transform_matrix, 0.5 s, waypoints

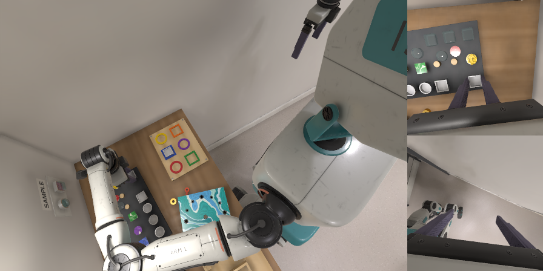R 308 -404 223, 0 0 -100, 0 -100 0, 128. L 495 426 27, 0 0 -100, 98 -20 0, 35. Base. Camera 122 301 835, 32 -24 -92, -71 -70 -6
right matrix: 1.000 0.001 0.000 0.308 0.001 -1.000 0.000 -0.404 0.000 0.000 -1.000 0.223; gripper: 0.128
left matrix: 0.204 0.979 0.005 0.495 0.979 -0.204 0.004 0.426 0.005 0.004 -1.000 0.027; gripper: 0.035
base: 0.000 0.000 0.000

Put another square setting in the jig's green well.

left matrix: 0.215 0.977 0.006 0.479 0.977 -0.215 -0.008 0.399 -0.007 0.008 -1.000 0.074; gripper: 0.026
